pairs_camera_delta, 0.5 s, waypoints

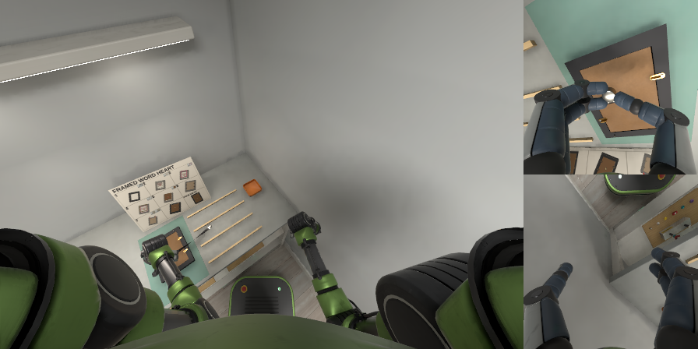R 218 304 896, -2 50 87, -100 4 -5, 111, tips 0 -65 146, 12 64 147, -12 63 146. L -449 419 866, 15 54 83, -97 25 1, 7, tips 0 12 127, 12 -12 131, -12 -11 130. Base. Head 0 55. Camera 1018, 0 -57 -82

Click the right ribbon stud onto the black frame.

R: position x=+0 y=+0 z=+0 rotation rx=-0.1 ry=+0.0 rz=+0.0 index index_x=+0 index_y=+0 index_z=+0 middle middle_x=+0 middle_y=+0 middle_z=+0 | L: position x=-47 y=+43 z=-26 rotation rx=-0.2 ry=-0.1 rz=+0.1 grip=-7 thumb thumb_x=+0 thumb_y=-4 thumb_z=-1 index index_x=+0 index_y=+6 index_z=-3 middle middle_x=+0 middle_y=+4 middle_z=-2 | base forward=+0 left=+0 turn_left=+0.0
